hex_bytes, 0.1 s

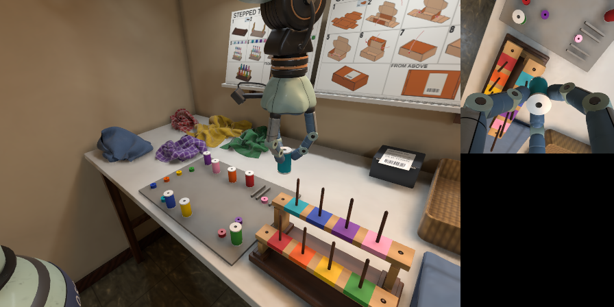R 94 214 402, 0 100 0, 69 0 72, 22, tips 0 -18 146, 19 11 146, -15 8 146. Base. Camera 1228, -4 46 89, 100 8 0

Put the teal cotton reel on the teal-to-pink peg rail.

7957E37F1800800800F31800800800800800800800800800800800800
